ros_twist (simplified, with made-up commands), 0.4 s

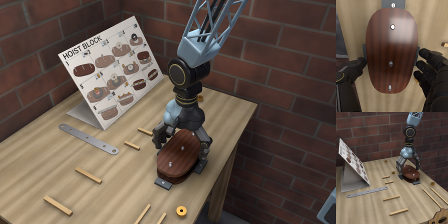R 573 185 57, 1 0 -100, 96 29 1, 117, tips 0 -72 176, 30 69 178, 0 69 178, -30 68 178. Camera 160 645 688, 56 -54 -63, -68 -73 2

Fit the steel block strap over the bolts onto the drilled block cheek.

twist: {linear: {x: 0.000, y: 0.001, z: 0.088}, angular: {x: 0.00, y: 0.00, z: 0.00}}
gripper: {position: 0.117}
thumb: {thumb_x: 0.000, thumb_y: 0.000, thumb_z: 0.000}
index: {index_x: 0.000, index_y: 0.000, index_z: 0.000}
middle: {middle_x: 0.000, middle_y: 0.000, middle_z: 0.000}
ring: {ring_x: 0.000, ring_y: 0.000, ring_z: 0.000}
